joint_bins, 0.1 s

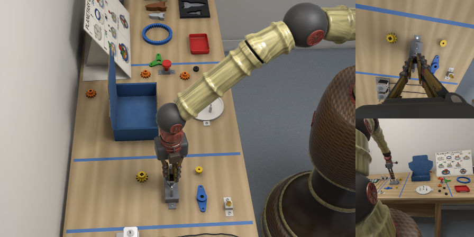R joints -40 45 20 62 0 53 -84, 598 473 891, 0 0 -100, -83 -56 0, 13. Torso joints 246. Camera 334 1213 2105, 20 -61 -77, -94 -33 2

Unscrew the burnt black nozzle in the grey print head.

128 128 128 128 128 128 87 0 128
